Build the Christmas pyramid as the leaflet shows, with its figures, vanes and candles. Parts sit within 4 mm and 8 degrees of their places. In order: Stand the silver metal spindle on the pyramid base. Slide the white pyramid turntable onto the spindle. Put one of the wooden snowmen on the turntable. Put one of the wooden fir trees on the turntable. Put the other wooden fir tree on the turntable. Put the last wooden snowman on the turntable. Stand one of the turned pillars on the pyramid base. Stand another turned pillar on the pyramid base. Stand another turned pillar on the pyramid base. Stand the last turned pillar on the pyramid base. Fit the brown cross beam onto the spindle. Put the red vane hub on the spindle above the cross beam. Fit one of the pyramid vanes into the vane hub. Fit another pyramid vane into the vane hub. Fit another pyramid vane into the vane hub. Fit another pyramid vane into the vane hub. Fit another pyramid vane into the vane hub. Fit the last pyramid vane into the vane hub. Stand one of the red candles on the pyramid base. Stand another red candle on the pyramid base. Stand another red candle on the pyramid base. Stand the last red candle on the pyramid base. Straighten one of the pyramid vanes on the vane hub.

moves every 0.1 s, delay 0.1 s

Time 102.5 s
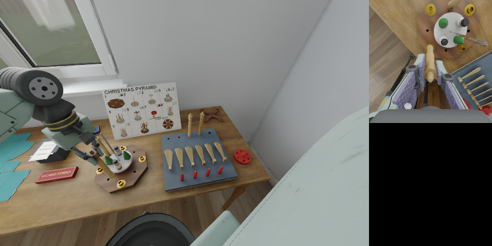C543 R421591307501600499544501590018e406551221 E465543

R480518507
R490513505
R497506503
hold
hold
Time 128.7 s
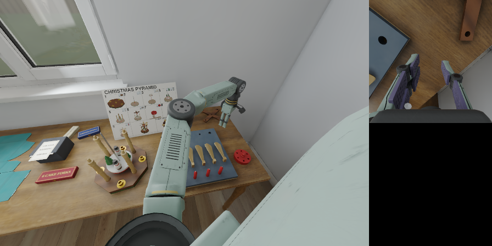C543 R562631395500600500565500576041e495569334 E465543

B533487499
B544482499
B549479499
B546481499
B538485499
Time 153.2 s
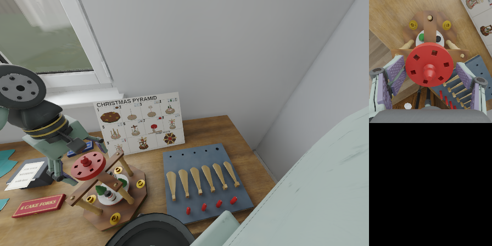C543 R427583297500600500544500590093e410549212 E465543

R494479503499499501500
R485484509499498501500
R475493516500496500500
R464502521500493500500
R457508524500491500500e494500518
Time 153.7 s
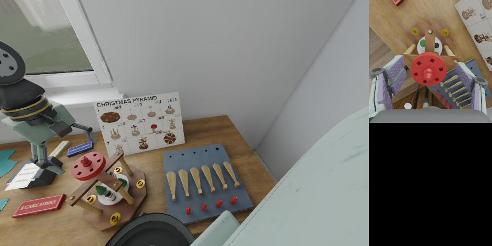C543 R419575302500600499539501592093e410545217 E465543

R456512525500490501500e494501519
R454513526501490501460e494502522
R454514526501490501460
R456514524500491501460
R463512521500493501460
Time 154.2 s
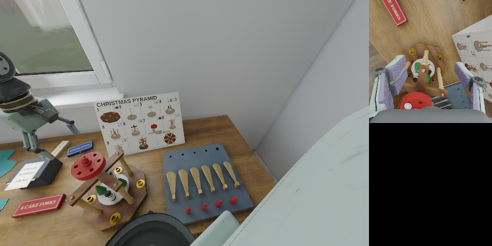C543 R395581315501600499522501597086e406546229 E465543

R470509517501496501460
R479506512501498502460
R488503507501499502463
hold
hold
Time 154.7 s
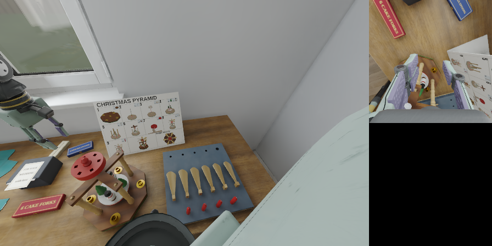C543 R383585322500600499517501599042e404548238 E465543

R500501500500500500500
hold
hold
B499501499
B497503494
B494507487
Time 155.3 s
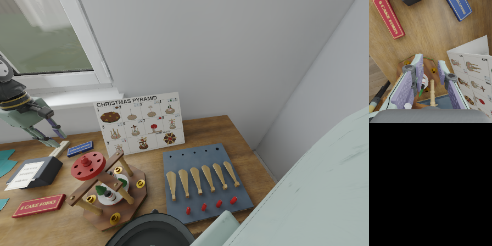C543 R383585322500600499517501599028e404548238 E465543

B490512479
B486517471
B482522463
R500499499 B479525458
B476528451
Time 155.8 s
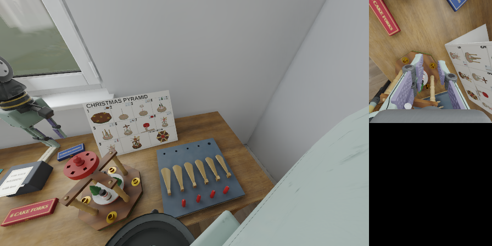C543 R383585322500600499517501599028e404548238 E465543

B473533444
B471536440
B469539434
B468541431
B467543427
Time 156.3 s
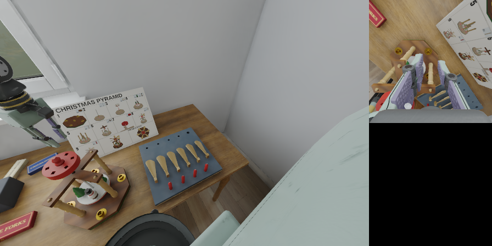C543 R383585322500600499517501599028e404548238 E465543

B465545423
B463547421
B463547422
B464547422
B464547422
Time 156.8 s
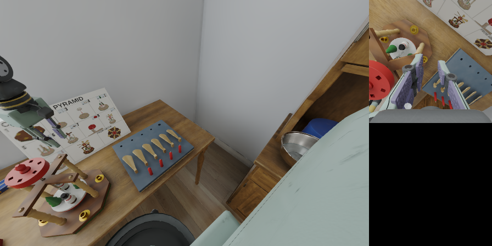C543 R383585322499600499517501599028e404548238 E465543

B464546422
B466544426
B467542429
B469539434
B470538436
